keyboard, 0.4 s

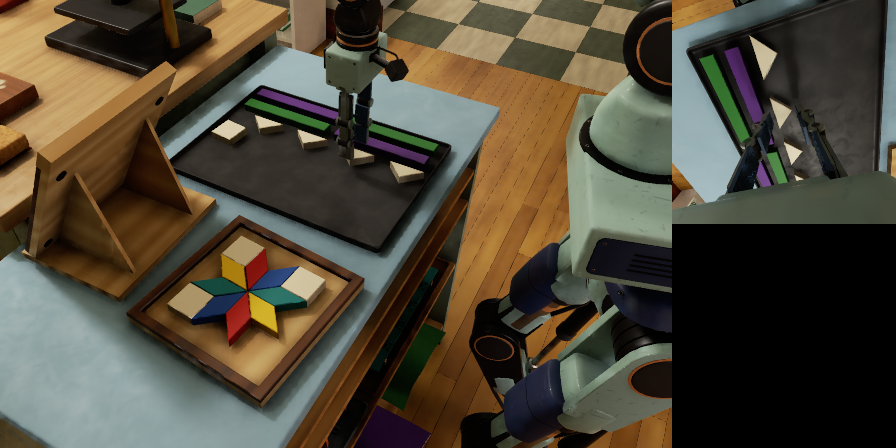R 32 633 862, 0 100 1, -49 0 -87, 42. Base. Camera 689, 0 70 72, 100 0 0

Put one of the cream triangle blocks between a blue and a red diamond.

> f16
